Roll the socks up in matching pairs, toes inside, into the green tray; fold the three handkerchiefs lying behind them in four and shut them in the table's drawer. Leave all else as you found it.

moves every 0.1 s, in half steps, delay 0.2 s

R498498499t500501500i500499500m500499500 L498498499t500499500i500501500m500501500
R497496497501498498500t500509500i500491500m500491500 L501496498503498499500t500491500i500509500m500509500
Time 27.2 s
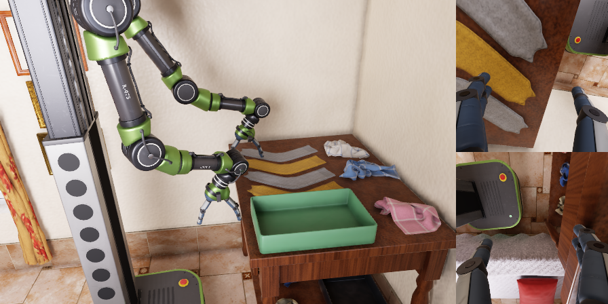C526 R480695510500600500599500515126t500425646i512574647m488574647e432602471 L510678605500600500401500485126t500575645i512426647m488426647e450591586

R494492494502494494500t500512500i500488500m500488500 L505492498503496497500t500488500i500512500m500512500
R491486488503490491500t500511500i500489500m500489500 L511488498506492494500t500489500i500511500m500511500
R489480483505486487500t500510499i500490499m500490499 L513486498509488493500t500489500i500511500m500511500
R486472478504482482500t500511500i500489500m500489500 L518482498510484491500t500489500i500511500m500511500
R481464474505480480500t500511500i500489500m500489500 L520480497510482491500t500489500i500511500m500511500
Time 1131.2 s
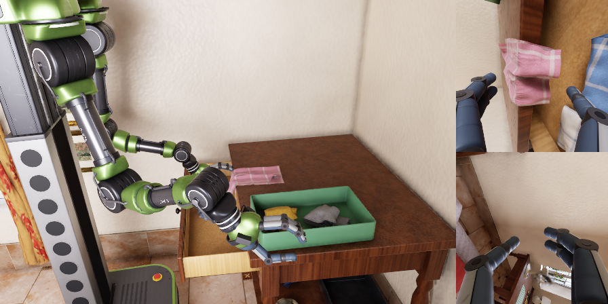C526 R528633399594532486533406507040t500471645i512528647m488528646e416626456 L486698586591541504459591498113t500566645i512435647m488435647e360631586

L520510501
L520510501
L522506501
L522506501
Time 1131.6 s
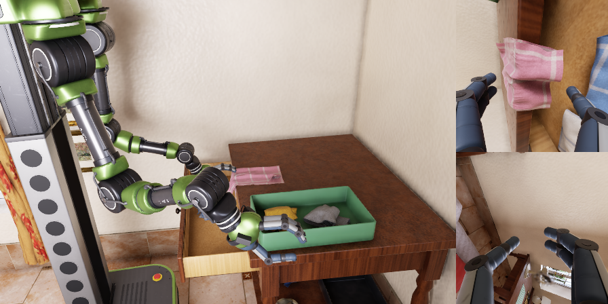C526 R528633399594532486533406507040t500471645i512528647m488528646e416626456 L489700586591541504459591498114t500566645i512435647m488435647e363632585

L524504502
L524504502
L524504504
L524504504
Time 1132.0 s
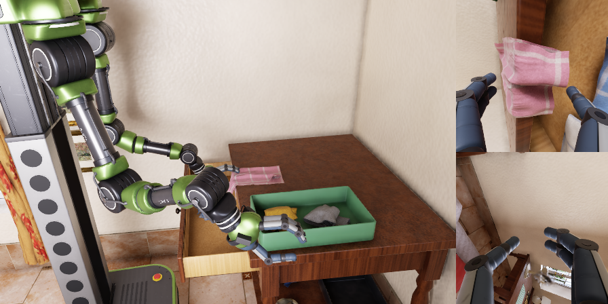C526 R528633399594532486533406507040t500471645i512528647m488528646e416626456 L493701586591541504459591498114t500566645i512435647m488434647e367632585

L524502502
L524502502
L524502502
L526500502m500501500
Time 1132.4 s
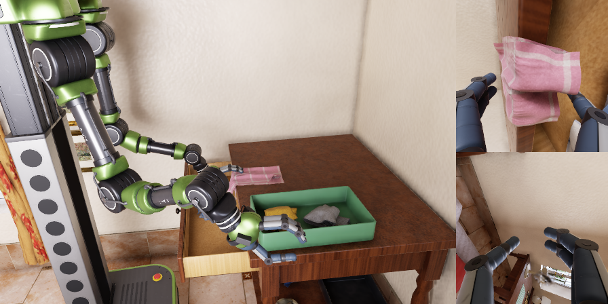C526 R528633399594532486533406507040t500471645i512528647m488528646e416626456 L497702586591541504459591498114t500566645i512435647m488434647e372632585

L526498504
L526496504t500499500
L526494504
L522494501t500497500i500503500m500503500
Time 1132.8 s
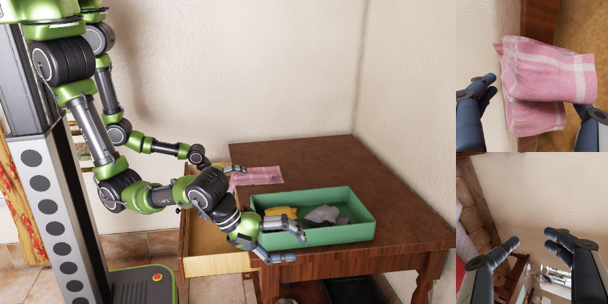C526 R528633399594532486533406507040t500471645i512528647m488528646e416626456 L501702586591541504459591498113t500566645i512435647m488435647e376632585

L514490502500500498500t500493501i500505501m500505501
L506488501t500497500i500503500m500503500
L494486501499500496500t500498500
L488486500499500496500t500489501i500509501m500509501
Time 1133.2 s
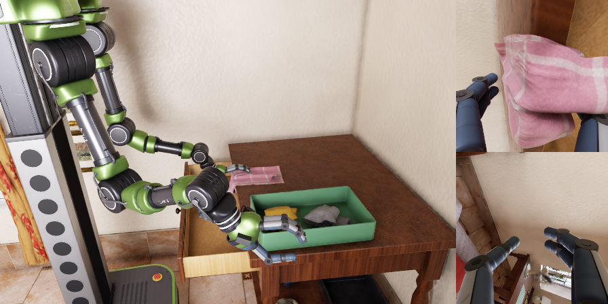C526 R528633399594532486533406507040t500471645i512528647m488528646e416626456 L504701587591540504460591499106t500561646i512438647m488438647e379632585

L480488499499500494500t500497500i500503500m500503500
L476490500501500494500t500496500i500504500m500504500
L470494500501500494500i500503499m500503499
L468496499501500494500t500497500i500502500m500502500
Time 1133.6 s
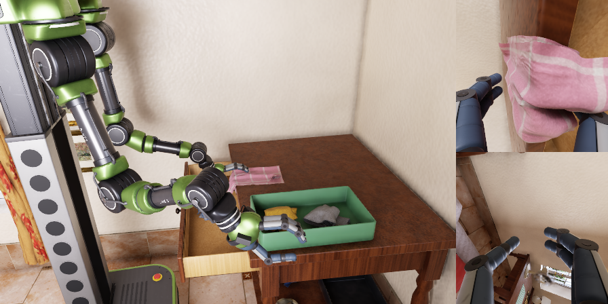C526 R528633399594532486533406507040t500471645i512528647m488528646e416626456 L503699587592538504462592498094t500555646i512444647m488444647e377632585

L468496499499500494500t500485500i500511501m500511501
L468498499499500494500t500496500i500505500m500505500
L470496500t500499499
L470496500501500494500t500494499i500505499m500504499
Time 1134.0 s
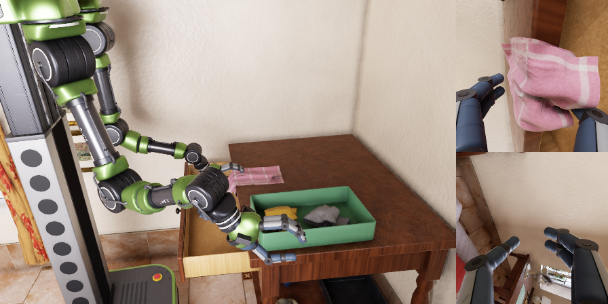C526 R528633399594532486533406507040t500471645i512528647m488528646e416626456 L498698586593536504464593498081t500548646i512450647m488450647e372632585

L472492498501500494500t500484498i500510499m500510499
L472492498501500494500t500499500i500501500m500501500
L474490500501500494500t500503500i500501500m500501500
L474490500t500504500i500501500m500501500
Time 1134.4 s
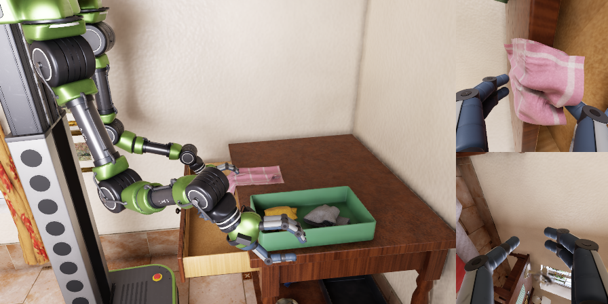C526 R528633399594532486533406507040t500471645i512528647m488528646e416626456 L494698586594533504467594498064t500539645i512457646m488457646e367632585

L474490500501500496500m500503500
L476488500499500494500t500496500i500504500m500504500
L478488501t500499500i500501500m500501500
L480488501t500492500i500506500m500506500
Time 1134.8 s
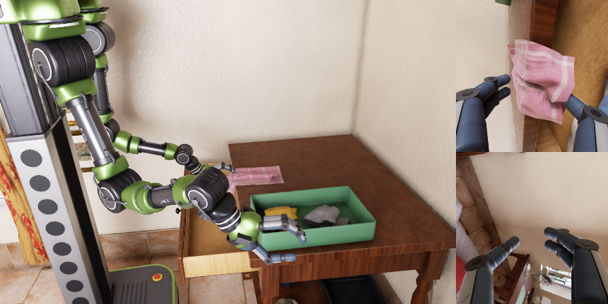C526 R528633399594532486533406507040t500471645i512528647m488528646e416626456 L490696586595531504469595499068t500543645i512458646m488458647e362631585

L482488499t500496500i500503500m500503500
L482488499t500495500i500505500m500505500
L482488499t500495500i500505500m500505500
L484486500i500509500m500509500
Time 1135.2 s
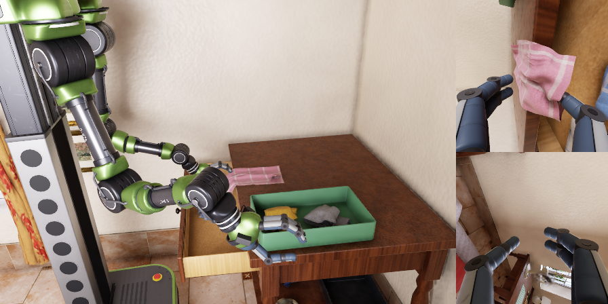C526 R528633399594532486533406507040t500471645i512528647m488528646e416626456 L487695586596529504471596498058t500537645i512462646m488462647e358631586

L486486500t500495500i500505500m500505500
L488484500t500495500i500505500m500505500
L490486501t500495500i500505500m500505500
L492486501t500495500i500505500m500505500
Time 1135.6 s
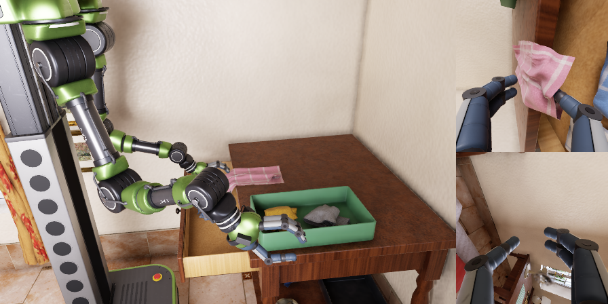C526 R528633399594532486533406507040t500471645i512528647m488528646e416626456 L485693585596529504471596498046t500532645i512469647m488469647e356630586

L494488501t500496500i500505500m500505500
L496490501i500502500m500502500
Lt500491497i500507498m500508498
Lt500498500i500503500m500503500
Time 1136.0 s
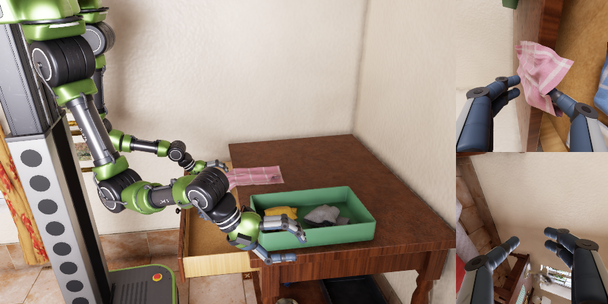C526 R528633399594532486533406507040t500471645i512528647m488528646e416626456 L484691585596529504471596498036t500527645i512474647m488474647e354630586

Lt500493498i500507498m500507498
L498498502t500503502i500499501m500499501
Lt500502501
hold
hold
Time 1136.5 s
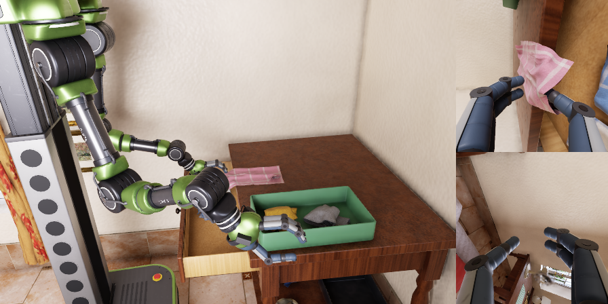C526 R528633399594532486533406507040t500471645i512528647m488528646e416626456 L484690585596529504471596498024t500521644i512480645m488480645e353630586

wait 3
L498500500i500501500m500501500
L498504500t500494499i500505499m500505499
L498506500t500497500i500503500m500503500
L498506502t500496500i500505500m500505500
L498506502t500497501m500504501
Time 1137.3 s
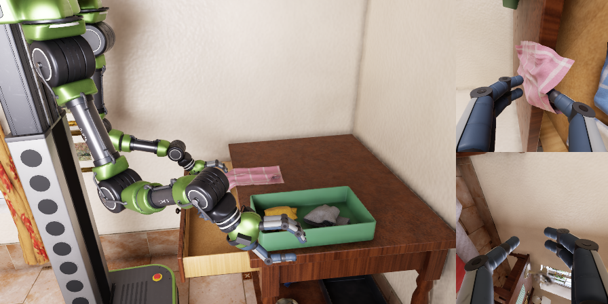C526 R528633399594532486533406507040t500471645i512528647m488528646e416626456 L484690585596529504471596498025t500521645i512479646m488480646e353630586

L498506502t500496500i500504500m500505500
L498508502t500496500i500505500m500505500
L500508502t500495500m500506500
L500508502t500496500i500505500
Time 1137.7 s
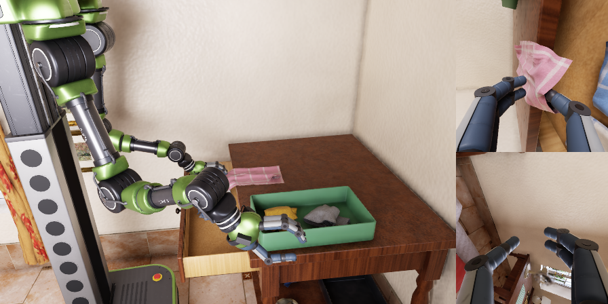C526 R528633399594532486533406507040t500471645i512528647m488528646e416626456 L484692585596529504471596498017t500518645i512483646m488484647e354630586

L500506502t500496500i500505500m500505500
L500506502t500495500i500505500m500506500
L500506502i500505500m500506500
Lt500495500i500505500m500506500
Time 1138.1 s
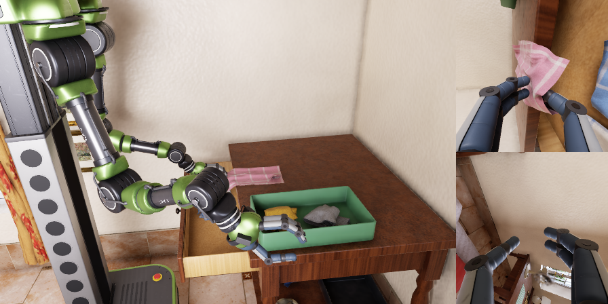C526 R528633399594532486533406507040t500471645i512528647m488528646e416626456 L484693586596529504471596498006t500513645i512489647m488490647e354630586

Lt500495500i500505500m500506499
Lt500495500i500505500m500506499
Lt500494500i500506500m500505499
Lt500497499i500504499m500503499
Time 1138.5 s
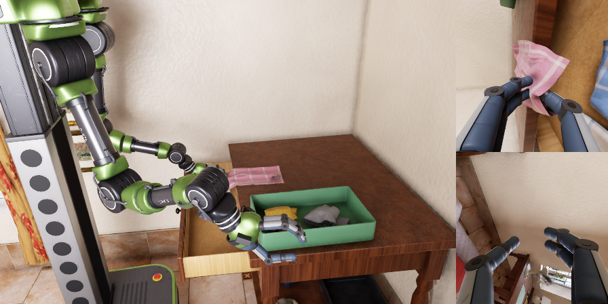C526 R528633399594532486533406507040t500471645i512528647m488528646e416626456 L484694586596529504471596498000t500508646i512494647m488495647e355630586

Lt500484492i500512494m500514493
Lt500473483i500521488m500524487
Lt500467477i500526484m500529483
Lt500468478
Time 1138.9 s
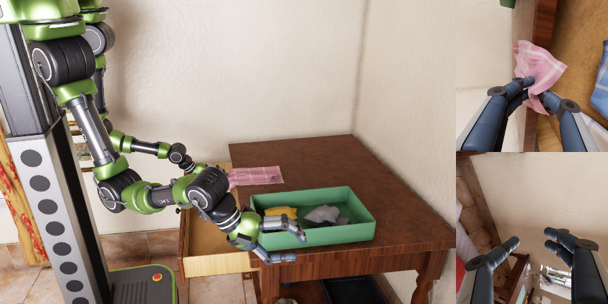C526 R528633399594532486533406507040t500471645i512528647m488528646e416626456 L484694586596529504471596498000t500507646i512496647m488495648e355630586

Li500523486
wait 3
L498498500
L498490500
L500480502
L502466502
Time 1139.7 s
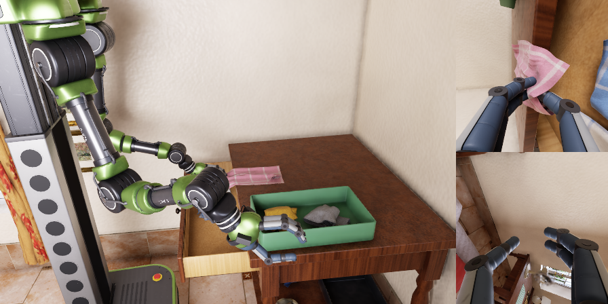C526 R528633399594532486533406507040t500471645i512528647m488528646e416626456 L484694586596529504471596498000t500505645i512498646m488496648e355630586

L504458503
L506452503500500502500
L508448503501500504500
L510448501501500506500
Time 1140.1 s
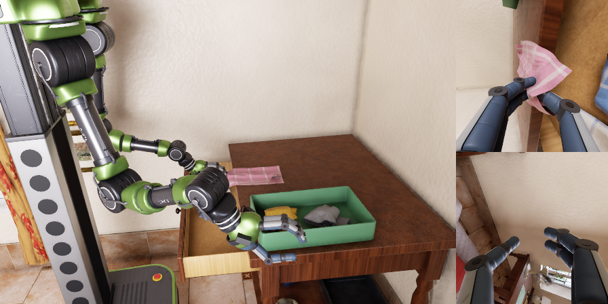C526 R528633399594532486533406507040t500471645i512528647m488528646e416626456 L484690586596529504471596498000t500505645i512498646m488496648e354630586

L512448502501500508500
L516448502501500508500
L518450503501500508500
L518454503499500508500
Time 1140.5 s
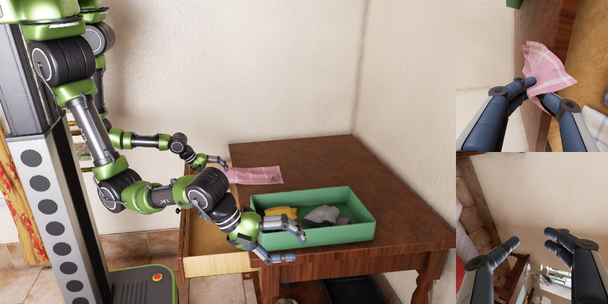C526 R528633399594532486533406507040t500471645i512528647m488528646e416626456 L486682586595532504468595499000t500505645i512498646m488496648e354630586

L514462502499500508500
L508476501
hold
hold
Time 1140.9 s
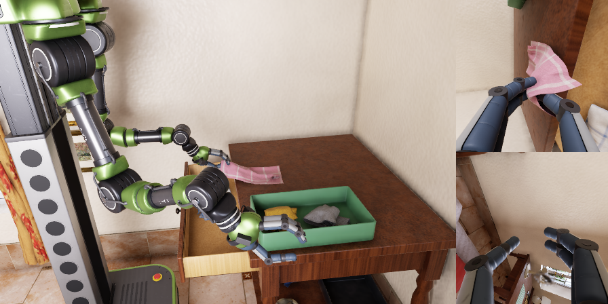C526 R528633399594532486533406507040t500471645i512528647m488528646e416626456 L489675586593536504464593499000t500505645i512498646m488496648e357631585

hold
hold
L502492500
L506484501500498498500
L510476501
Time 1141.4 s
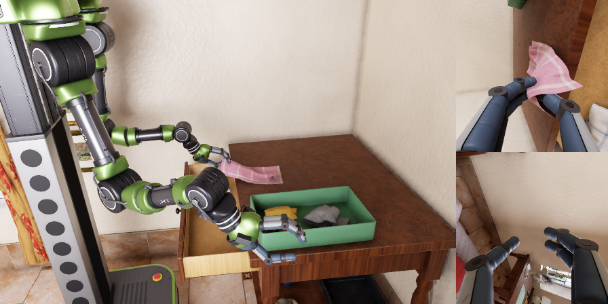C526 R528633399594532486533406507040t500471645i512528647m488528646e416626456 L489674586593538504462593499000t500505645i512498646m488496648e358631585

L514472504
L516466504500498498500
L518460505
L518456503500498498500
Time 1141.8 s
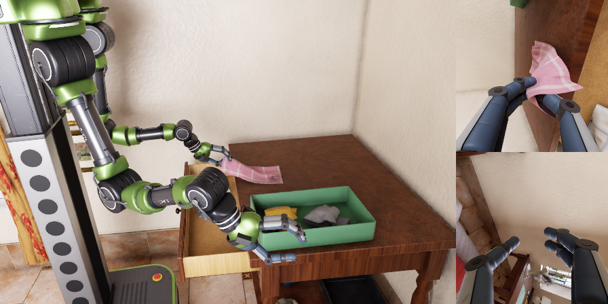C526 R528633399594532486533406507040t500471645i512528647m488528646e416626456 L491671586593537504463593498000t500505645i512498646m488496648e359631586

L520450503500498498500
L520444503
L520440503501498496500
L518434503
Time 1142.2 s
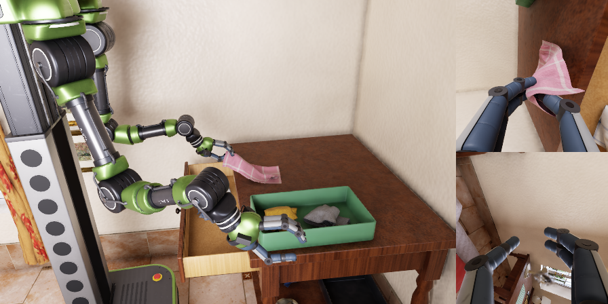C526 R528633399594532486533406507040t500471645i512528647m488528646e416626456 L494665586593536505464593498000t500505645i512498646m488496648e362631585

L516428500501496496500
L510424499499496494500
L506420499499496490500
L503418496500496488500
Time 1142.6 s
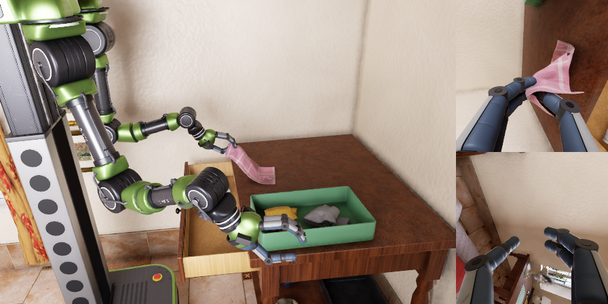C526 R528633399594532486533406507040t500471645i512528647m488528646e416626456 L497655587593535506465594498000t500505645i512498646m488496648e366632585

L501416496502496484500
L499418496502496484500
L497418495503496482500
L497418495501496482500
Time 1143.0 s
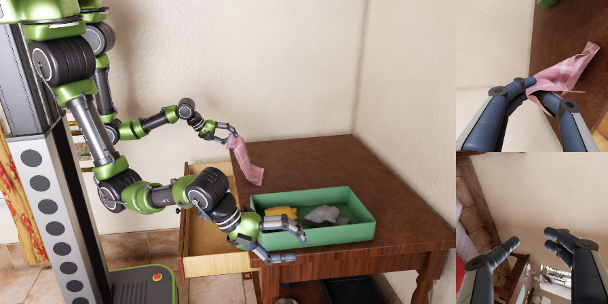C526 R528633399594532486533406507040t500471645i512528647m488528646e416626456 L498643586595530508470595498000t500505645i512498646m488496648e367632586

L493420491499496482500
L486434484490496486500
L478450472481494489500
L469466461471494494500
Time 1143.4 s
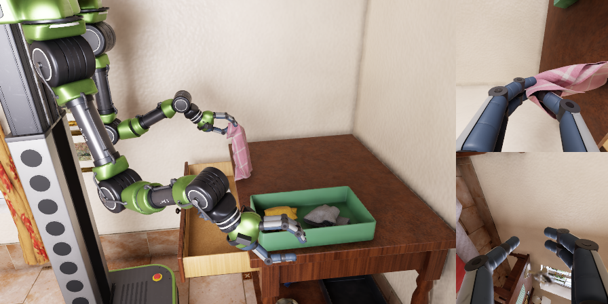C526 R528633399594532486533406507040t500471645i512528647m488528646e416626456 L498630585597521511479598498000t500505645i512498646m488496648e367632586

L466476455464492497500
L465482450462492500500
L463486448459492502500
L466490446459494504500
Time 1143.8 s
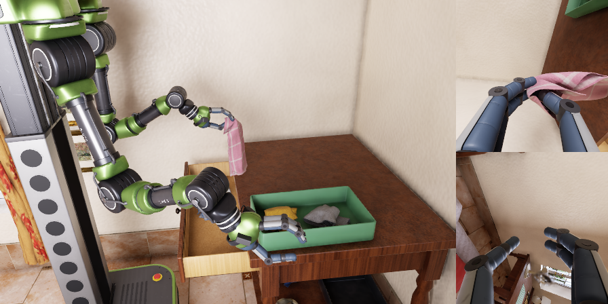C526 R528633399594532486533406507040t500471645i512528647m488528646e416626456 L495623580598518512484597485000t500505645i512498646m488496648e365632586

L468492445459494506500
L470494443460492508500
L470496441460492510500
L471498437460492512500
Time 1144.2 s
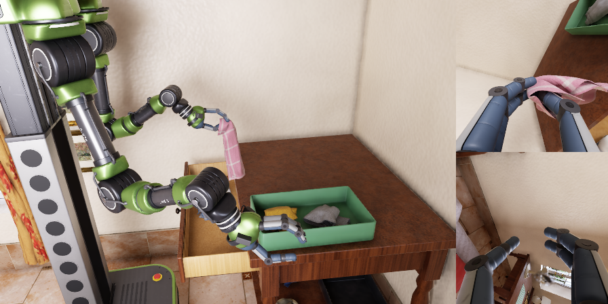C526 R528633399594532486533406507040t500471645i512528647m488528646e416626456 L489621572597523511483592464000t500505645i512498646m488496648e363631587

L471498437462492513500
L473498435461492514500
L473498435463492515500
L475498434463490517500
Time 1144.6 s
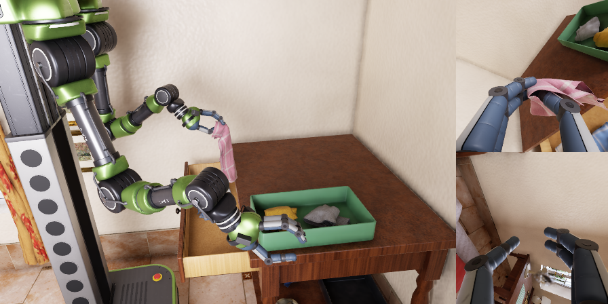C526 R528633399594532486533406507040t500471645i512528647m488528646e416626456 L485621562595531510480581444000t500505645i512499646m488496647e363631588

L478498432463490519500
L480500430465490521500
L480500428467490521500t500470480
L481500426468490524500
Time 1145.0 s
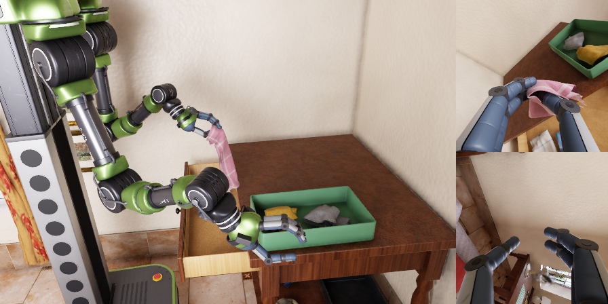C526 R528633399594532486533406507040t500471645i512528647m488528646e416626456 L482621551591540508477566429000t500505645i512499646m488496647e367632588

L483500427468488524500
L483502425468488526500
L485502423470486526500
L485504421472486528500
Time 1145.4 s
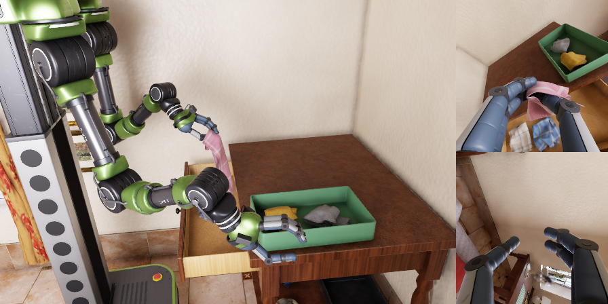C526 R528633399594532486533406507040t500471645i512528647m488528646e416626456 L479622540585552505475550417000t500505645i512499646m488496647e373632585

L487504421474486528500
L489504422475486531500
L489504422475486531500
L492504420477486531500
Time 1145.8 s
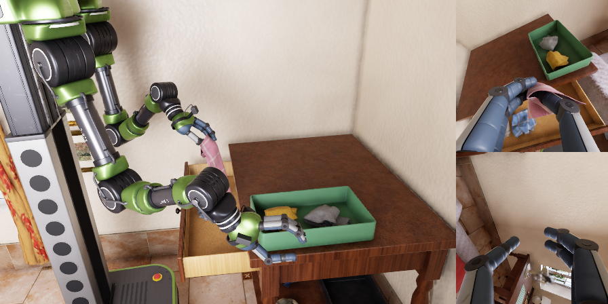C526 R528633399594532486533406507040t500471645i512528647m488528646e416626456 L477623528576565503475533409000t500504645i512499646m488496647e380632581

L492506420477486531500
L494506420479486533500
L496508420481486534500
L498508421481486536500
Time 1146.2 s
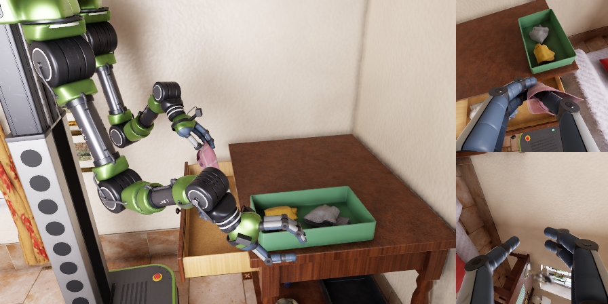C526 R528633399594532486533406507040t500471645i512528647m488528646e416626457 L476624515564576499479517404000t500504645i512499646m488496647e388630574

L498508421483486536500
L498508421485484534500
L497508423487486534500
L499508427489486533500
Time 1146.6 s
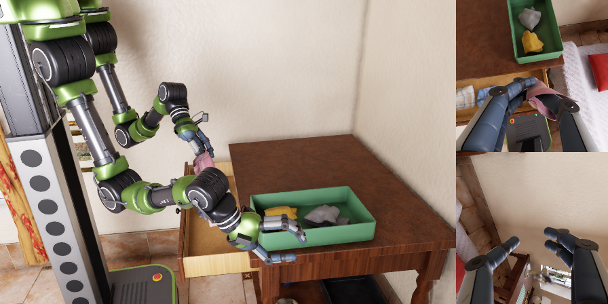C526 R528633399594532486533406507040t500471645i512528647m488528646e416626457 L475626502549587496484504401000t500504644i512498646m488496647e396627567

L500506431489486531500
L501506437492486527500
L501506441492488525500
L500506447493490523500
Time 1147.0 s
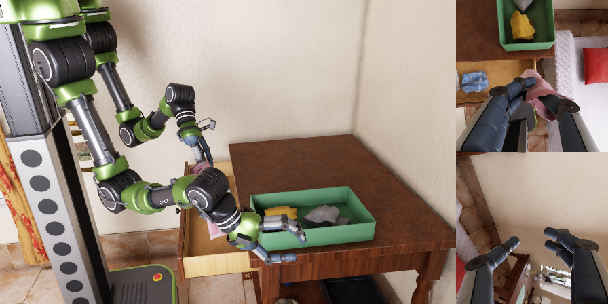C526 R528633399594532486533406507040t500471645i512528647m488528646e416626457 L475628490533594493492496400000t500503644i512498646m488496648e403623559

L499506451495490521500
L500504458495490519500
L501504464497492518500
L501504468496492516500
